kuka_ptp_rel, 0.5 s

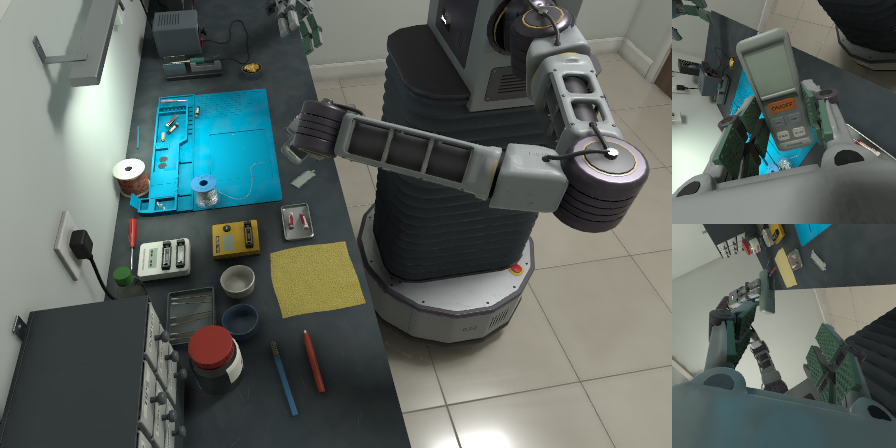R joints 46 69 -48 125 -46 49 -109, 445 -80 986, -2 94 -33, -66 -26 -70, 72. L joints 74 82 -76 115 -48 65 -117, 474 233 938, 0 -76 -64, -65 49 -58, 49. Torso joints 231. Camera 565 1044 1573, -12 -66 -74, -98 18 0

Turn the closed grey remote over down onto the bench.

L: PTP_REL {A1 3.84, A2 -4.38, A3 -0.19, A4 2.88, A5 -19.69, A6 9.77, A7 14.36}
L: GRIP(39.7)
